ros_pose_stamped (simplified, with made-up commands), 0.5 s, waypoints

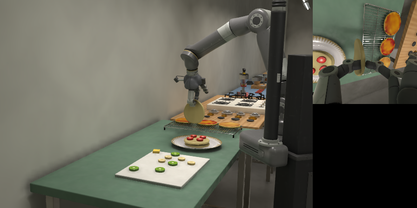R 563 203 180, 27 -22 -94, 71 -61 35, 4, tips 0 -17 158, 30 122 160, 0 10 160, -30 122 159. Base. Camera -1219 970 510, 94 -29 -17, -29 -96 1
pose: {position: {x: 0.5634, y: 0.2035, z: 0.1803}, orientation: {x: 0.895, y: 0.410, z: 0.079, w: 0.159}}
gripper: {position: 0.0041}
thumb: {thumb_x: 0.0000, thumb_y: -0.0171, thumb_z: 0.1575}
index: {index_x: 0.0303, index_y: 0.1219, index_z: 0.1596}
middle: {middle_x: 0.0000, middle_y: 0.0103, middle_z: 0.1602}
ring: {ring_x: -0.0303, ring_y: 0.1219, ring_z: 0.1594}
base: {forward: 0.0000, left: 0.0000, turn_left: 0.000}

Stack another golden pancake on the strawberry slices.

pose: {position: {x: 0.4607, y: 0.2106, z: 0.1692}, orientation: {x: 0.895, y: 0.411, z: 0.071, w: 0.159}}
gripper: {position: 0.0014}
thumb: {thumb_x: 0.0000, thumb_y: -0.0173, thumb_z: 0.1572}
index: {index_x: 0.0303, index_y: 0.1231, index_z: 0.1587}
middle: {middle_x: 0.0000, middle_y: 0.0091, middle_z: 0.1592}
ring: {ring_x: -0.0303, ring_y: 0.1211, ring_z: 0.1601}
